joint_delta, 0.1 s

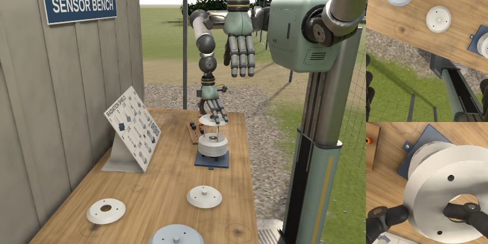R joints 91 18 -107 109 -68 -3 66, 426 -16 194, -3 9 -100, -39 92 10, 36, tips 0 -29 130, 23 95 136, 0 24 131, -23 93 136. L joints 156 51 -140 113 -84 36 -134, 448 353 496, 0 -1 -100, 0 -100 1, 126, tips 0 76 145, 23 -74 147, 0 -74 147, -23 -74 147. Torso joints 937. Base. Camera 720 1159 660, -14 -92 -38, -99 15 0

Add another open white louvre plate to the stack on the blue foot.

R484498491488510486489484t500513494i500493505m500486493r500494504 L500499500500500500500500 B500500500
